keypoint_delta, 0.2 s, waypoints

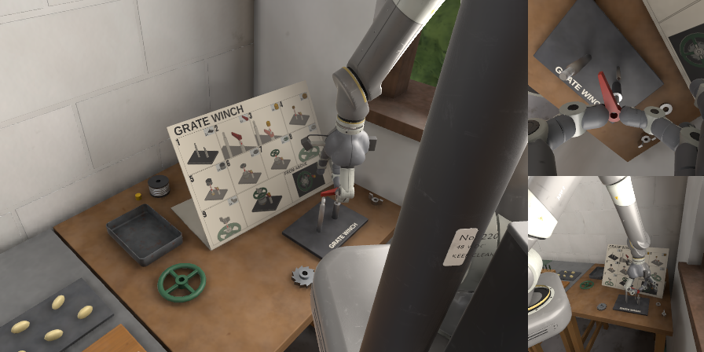R 194 627 782, 0 100 0, -2 0 100, 10, tips 0 -20 157, 30 94 177, 0 14 160, -30 95 177. Base. Camera 726, 1 60 80, 100 -2 0

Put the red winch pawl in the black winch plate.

R502508500501501513501500492t500514493i500501500m500478487r500501500 B500500500
